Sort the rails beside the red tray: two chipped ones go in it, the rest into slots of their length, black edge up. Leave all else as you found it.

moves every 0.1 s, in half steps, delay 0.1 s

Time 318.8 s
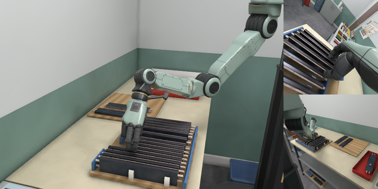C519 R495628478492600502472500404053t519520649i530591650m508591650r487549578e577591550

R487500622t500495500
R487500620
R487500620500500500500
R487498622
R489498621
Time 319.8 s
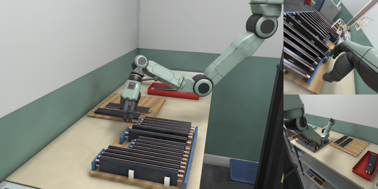C519 R489629549491600501472498404075t519509649i530603650m508603650r487548579e578600582

R488518618
R488520618
R488520618501502502500
R488520618
R488522618
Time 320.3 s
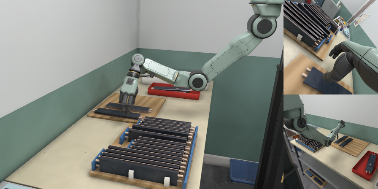C519 R485634582490600500472498404075t519509649i530603650m508603650r487548579e577597598

R488520618500500500500
R489518613
R491514597
R494510577501500502500
R495506552
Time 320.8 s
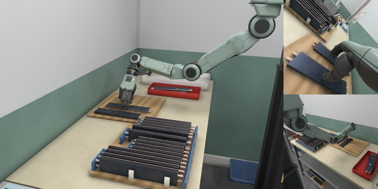C519 R482639613490600499472497404075t519509649i530603650m508603650r487548579e572588614

R495502530
R497500514
hold
hold
hold
R502518500t500505500i500496500m500496500
